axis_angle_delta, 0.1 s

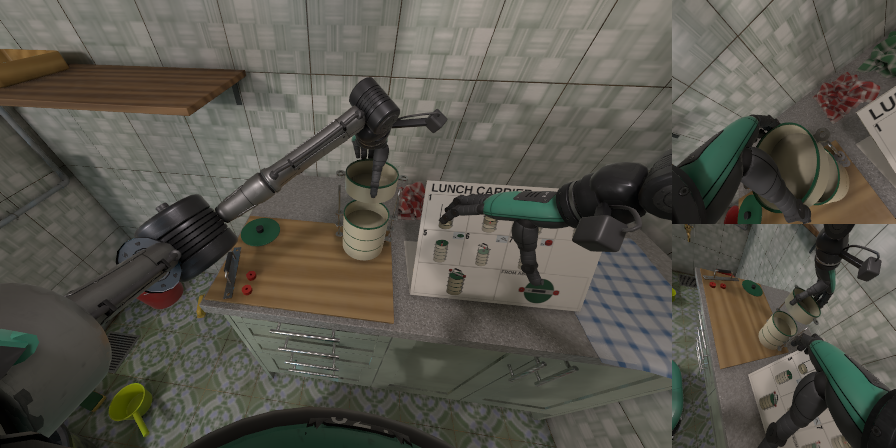R 377 -198 1182, 0 0 -100, 73 68 0, 96, tips 15 -33 109, 21 126 110, 3 127 111, -13 127 108, -30 122 87. L 581 -8 1176, 1 -2 -100, -100 -1 -1, 96, tips 16 22 118, 22 -111 121, 4 -112 122, -12 -108 121, -28 -104 102. Base. Head 8 45. Camera 82 12 1506, 70 10 -71, 14 -99 0

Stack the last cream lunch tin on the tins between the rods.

right position: 0.0 0.0 0.0; thumb: 0.0 0.1 0.1; index: 0.0 0.1 -0.1; middle: 0.0 0.0 0.0; little: 0.0 0.0 0.0
left position: -0.1 0.0 -1.1; rotation: -0.43 -0.56 -0.71 0.1; thumb: -0.3 -1.0 0.3; index: -0.1 1.9 0.5; middle: 0.1 0.6 0.1; ring: 0.1 0.8 0.2
base: 0.0 0.0 0.0
